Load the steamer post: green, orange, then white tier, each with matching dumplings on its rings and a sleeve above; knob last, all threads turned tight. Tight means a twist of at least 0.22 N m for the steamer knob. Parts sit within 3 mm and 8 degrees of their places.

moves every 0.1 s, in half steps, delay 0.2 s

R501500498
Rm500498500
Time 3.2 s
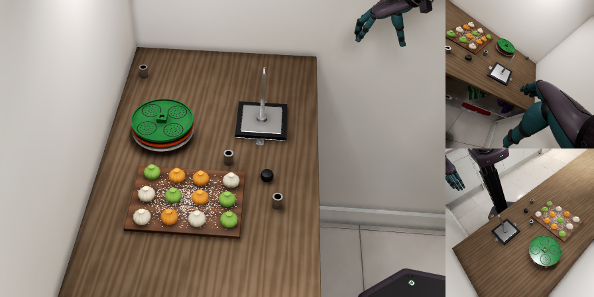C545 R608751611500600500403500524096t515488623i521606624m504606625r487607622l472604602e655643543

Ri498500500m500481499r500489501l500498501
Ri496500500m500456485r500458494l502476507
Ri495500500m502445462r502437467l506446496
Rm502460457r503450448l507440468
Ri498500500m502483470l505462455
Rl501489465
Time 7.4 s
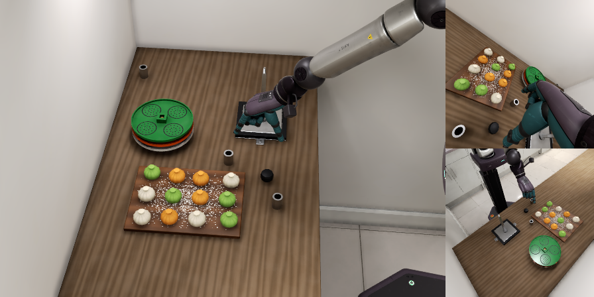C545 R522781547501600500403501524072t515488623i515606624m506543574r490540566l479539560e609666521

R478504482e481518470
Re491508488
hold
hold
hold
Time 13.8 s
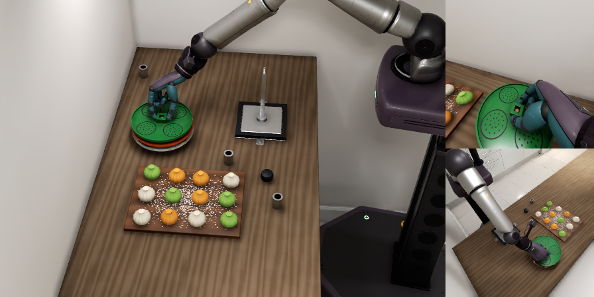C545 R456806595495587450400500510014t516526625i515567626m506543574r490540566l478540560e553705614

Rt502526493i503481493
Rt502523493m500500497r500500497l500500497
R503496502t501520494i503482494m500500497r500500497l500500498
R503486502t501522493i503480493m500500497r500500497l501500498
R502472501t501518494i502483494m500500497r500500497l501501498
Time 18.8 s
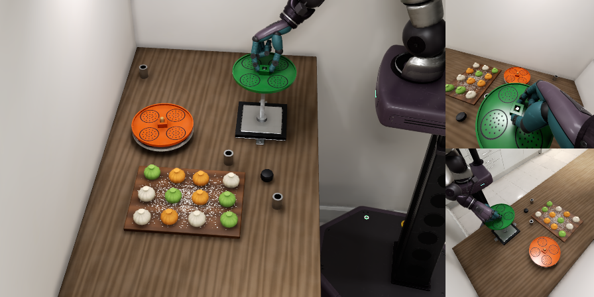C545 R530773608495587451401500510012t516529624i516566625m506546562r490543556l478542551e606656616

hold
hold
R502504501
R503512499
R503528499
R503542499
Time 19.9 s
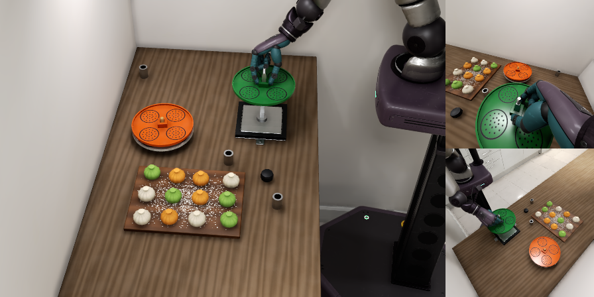C545 R530786608495587451401500510012t516529624i516566625m506546562r490543556l478542551e598661623

R503574499
R503574499502502501500
R503572499
R502566501
R502556501t504520494
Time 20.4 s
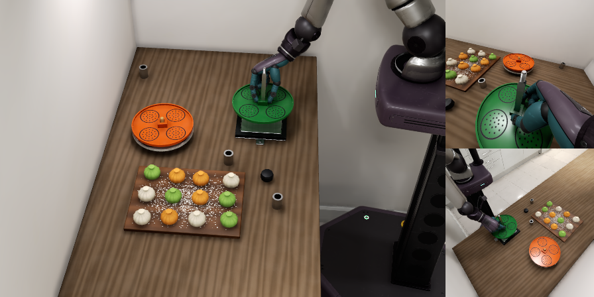C545 R530803608495587451401500511012t516529624i516566625m506546562r490543556l478542551e585673631

R502540501
R503526499
R503512499
hold
hold
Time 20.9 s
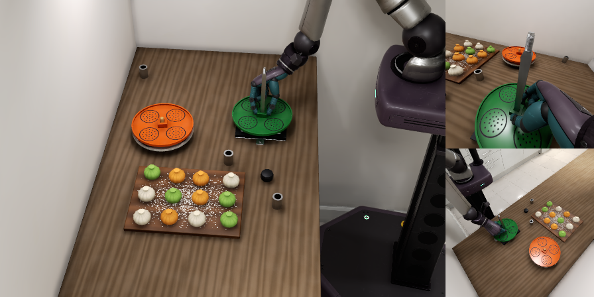C545 R530813608495587452401500511012t518529624i516566625m506546562r490543556l478542551e576683635

hold
R503498499t501510498i501489497
Rt501500500i500499500
Rt500498500i500502500
Rt500496500i500504500
Rt499494500i500505500m500499503r500499502l500499501
Rm500498507r500500504l500498504
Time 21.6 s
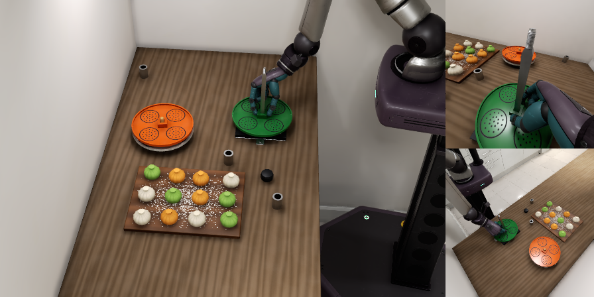C545 R530814608494587452401500511015t518527625i516568626m506546562r490543556l478542551e576684635

Rt498498500i499502500m500498507r500499504l500499503
Ri499500500m500499507r500498506l501499505
R502492504m500500505r500498505l501499504
R503480511r500499504l501499504
R499458525502498501500l500500502
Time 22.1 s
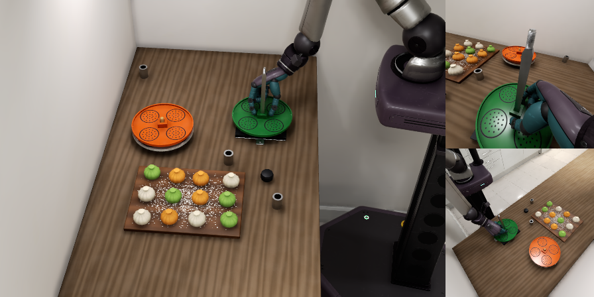C545 R530813608495587452401500511021t516522625i515572626m506543570r490541561l478540555e576684635

R492436540504496500500m500500501r500500502
R479428546507496500500l500500501
R465434542507496500500
R446450523507498500500
R428466498507498500500
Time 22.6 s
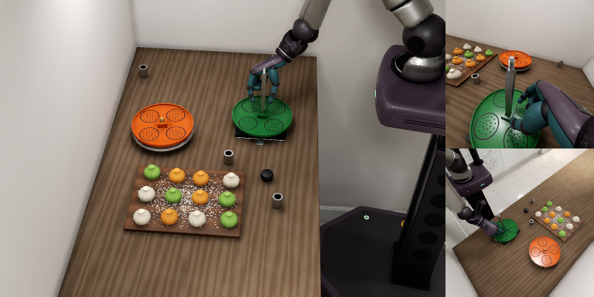C545 R529804614495588453400499509021t515522625i515572626m507543574r490540566l478539559e583676634

R415478467507496500500
R407488438510496499500
R408496416510496499500
R413500400512496500500
R421504391512496500500
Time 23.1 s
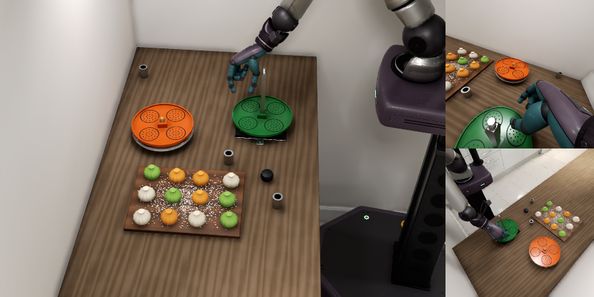C545 R513797612497591459400500507020t515522625i515572626m507543574r490540566l479539560e582673628

R427504385512496500500
R432506381511496502500
R436506382509496501500
R440506379509494501500
R442508380512494500500
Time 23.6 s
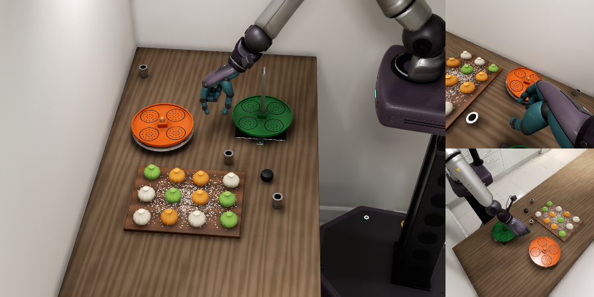C545 R494798589499594467400500503020t515522625i515572626m507543574r490540566l479539560e572677615

R445508380
R448510377506498501500
R450512378
R450514378e465552439
R453516382502500501500e463560449
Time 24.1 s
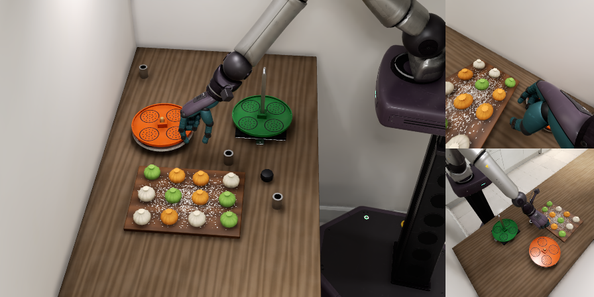C545 R481800561500596473400500500020t515522625i515572626m507543574r490540566l479539560e563684598

R455518386
R463518403
R476518429
R486512458
hold
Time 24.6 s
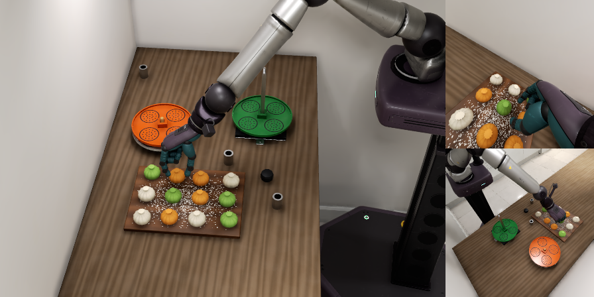C545 R470805535500597474400500499020t515522625i515572626m507543574r490540566l479539560e555697586

hold
hold
hold
hold
R503510502t500506500i500494500
R503522502
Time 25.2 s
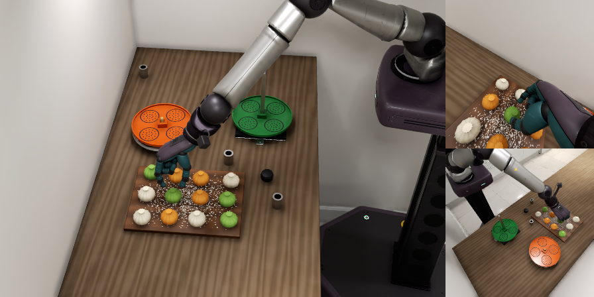C545 R468807530500597474400500499020t515522625i515572626m507543574r490540566l479539560e554701583

R503530502t500506500i500493500
R502528501t499505500i500493500
R502518501t499505500i500493500
Rt500505500i501493500
R503500502t500505500i501493500
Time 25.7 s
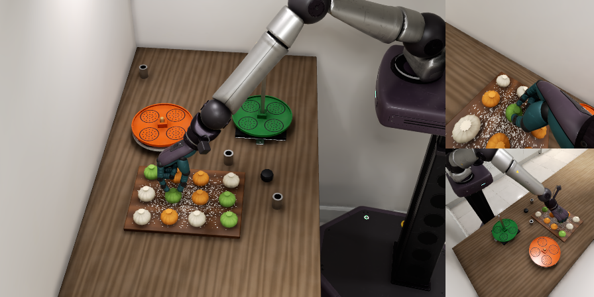C545 R468812530500597474400500499008t515530625i515563626m507543574r490540566l479539560e553703581

Rt500501499i500497499
Rt501505498i501494497m500500499r500500499l500500499
R503496502m500500497r500500497l501500498
R503484502t501507499i501495499l501500497
R506466509t500506499m500500497r500500497
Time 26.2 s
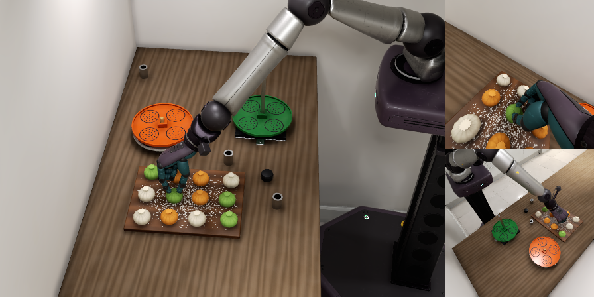C545 R468813530500597474400500499003t515532624i516558625m507543573r490540566l478539559e553704580

R517446527
R528430550500502500500i501494498m500500498r500501498l500501498
R541426574500506500500
R549432593500510500500
R554442608500512500500
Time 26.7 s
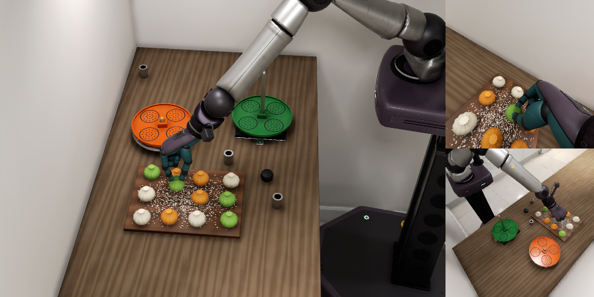C545 R471803535500597474400500500002t515533625i516558626m507543569r490541562l479540556e555696584

R555452613498514499500
R557460617498514499500
R559468618501514498500
R559472618501512498500
R561476619501512498500
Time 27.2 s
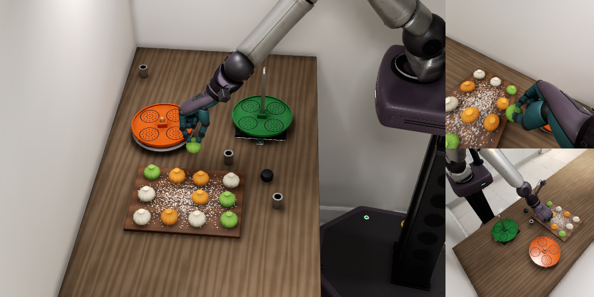C545 R482791559497596474401499510002t515533625i516558626m507543569r490541561l479540555e568678589

R561480619500512500500
R564484618500512500500e543466522
R567488616500512500500e540472520
R570492615500510500500t502505499i500495499m500500499e537474527
R576494614e535478538
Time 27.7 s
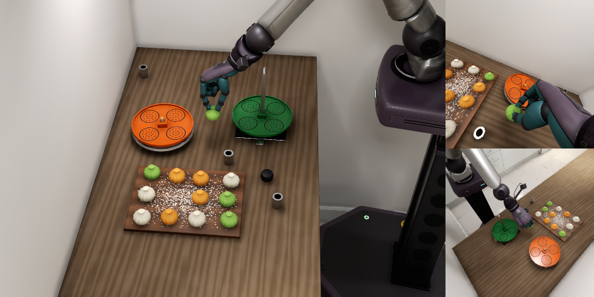C545 R495787586494597475402500520002t515533625i516558626m507543569r490541561l479540555e578668596

R579498609
R587504603
R595510593
R602516579
R606524557
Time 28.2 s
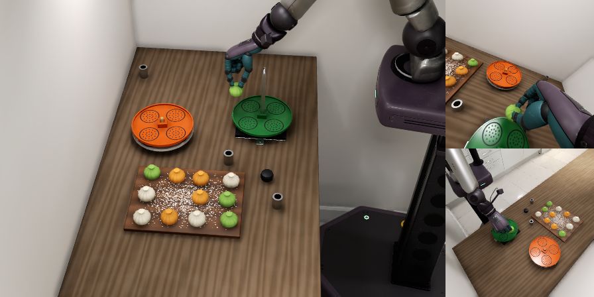C545 R513786610493597475403499523002t516533625i516558626m507543568r490541561l479540555e586663603

R603536530
R596548505
R578564487
R559574480
R537568485
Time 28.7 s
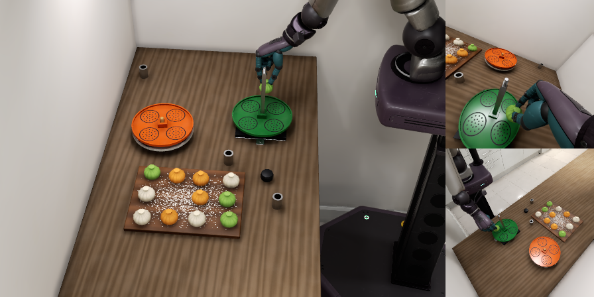C545 R535794619493596474403499523002t516533625i516558626m507543568r490541561l479540555e588662607

R521554492e441544497
R509530496
hold
hold
hold
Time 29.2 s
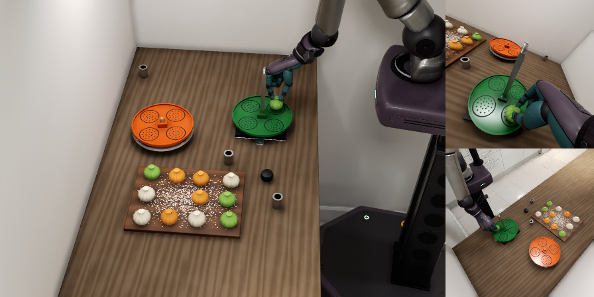C545 R541806616494597475403500523002t516533625i516558626m507543568r490541561l479540555e575672607

R501506503t500505498
R499510502
R499510502
hold
hold
hold
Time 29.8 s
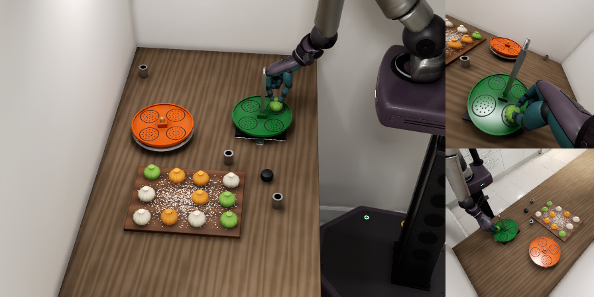C545 R540808616494597475403500523002t515534624i516558626m507543568r490541561l479540555e574673607

Rt500502499i501497499
R502500501t500500501i500499500
Rt500498500i500502500
R502498501t500496500i499505500
R503488499t500490499i499513499m500500502r500500501l500500501
R505478499t500489500i499513499r500500502l500500502
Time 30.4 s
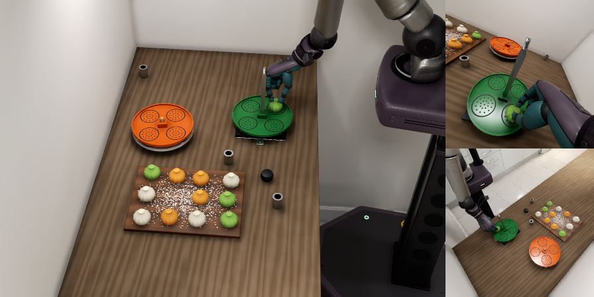C545 R540808616494597475403500523004t515532625i516559626m507543568r490541561l479540555e573674608

R516472489503498499500t500494500m500500504l500499503
R526474476505494499500i500503500m500499503r500500502
R535482451508490498500m500500502r500500502l500500502
R533492427508486498500m499500502l500500502
R522500399511482497500m499501502r500500502
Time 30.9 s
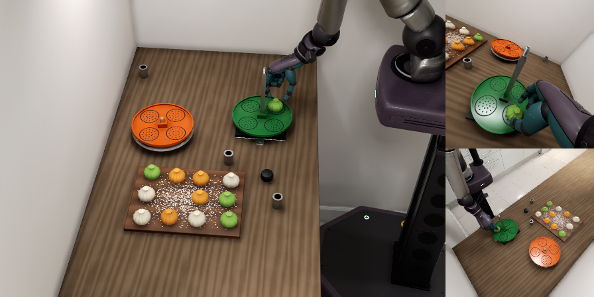C545 R542804615494597476402500522021t515522624i515572625m507543572r490541563l479539558e578669606

R504504383513480498500r500499501
R487506375515480498500
R474506374514480499500e515504383
R461506376514480499500
R456504377514480499500
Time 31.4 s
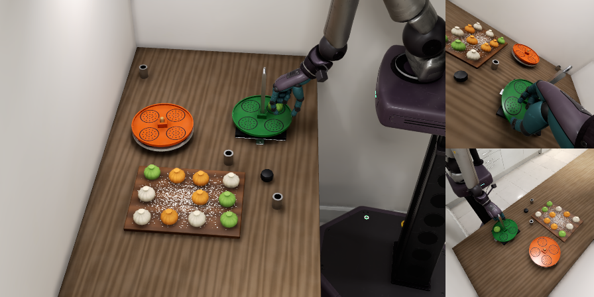C545 R545804594498599485400500509021t515522624i515572625m506543574r490540566l478539560e580667589

R450502378514480499500
R446500381513480501500
R443500386511484502500
R441500386508488502500
R439500388506492501500
